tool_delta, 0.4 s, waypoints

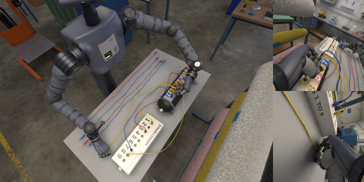R -296 979 117, -23 87 -43, 87 -2 -50, 1, tips 18 35 105, 19 58 107, 6 44 71, -10 40 63, -21 39 57. L 190 794 471, -81 57 -13, -16 1 99, 0, tips 18 -35 106, 19 -56 109, 7 -45 63, -10 -43 56, -22 -42 51. Base. Camera 978, -6 85 52, 100 8 0

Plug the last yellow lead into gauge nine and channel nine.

R482512469500500500499t500506498i501494498m500500495r500500496l501501497 L497501500500500500499t503478485i505520483m500500501r500500500l500500500 B500500500
